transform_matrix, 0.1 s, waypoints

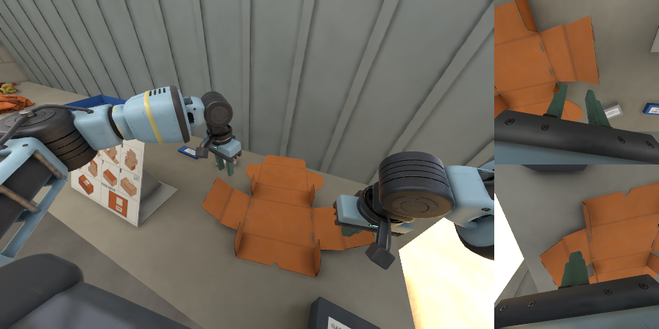R 456 -149 161, 20 0 -98, -6 100 -1, 0. L 572 208 169, 6 -1 -100, 39 92 1, 33. Base. Camera 198 24 534, 73 22 -64, 28 -96 0
right matrix: -0.978 -0.063 0.201 0.456 -0.063 0.998 0.005 -0.149 -0.200 -0.008 -0.980 0.161; gripper: 0.000
left matrix: -0.920 0.387 0.062 0.572 0.387 0.922 -0.013 0.208 -0.063 0.012 -0.998 0.169; gripper: 0.033
base: 0.000 0.000 0.000

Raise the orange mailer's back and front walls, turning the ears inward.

right matrix: -0.982 -0.063 0.179 0.427 -0.064 0.998 -0.001 -0.123 -0.178 -0.012 -0.984 0.160
left matrix: -0.859 0.510 0.034 0.583 0.511 0.860 -0.006 0.195 -0.032 0.012 -0.999 0.169; gripper: 0.049
base: -0.001 0.000 0.000
